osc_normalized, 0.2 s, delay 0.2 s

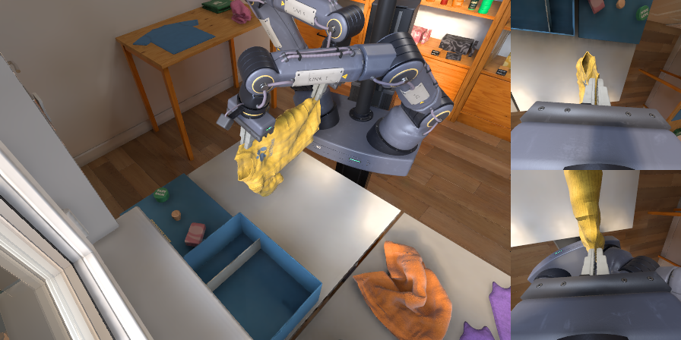R 242 -79 310, -7 -25 -96, -22 -94 26, 3. L 518 -143 308, -6 -25 -97, -21 -94 26, 4. Base. Camera 977 216 814, -55 -41 -72, -54 84 -6

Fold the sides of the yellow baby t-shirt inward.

[0.000, 0.000, 0.000, 0.000, 0.000, 0.000, 0.99, 0.000, 0.000, 0.000, 0.000, 0.000, 0.000, 0.97, 0.000, 0.000, 0.000]
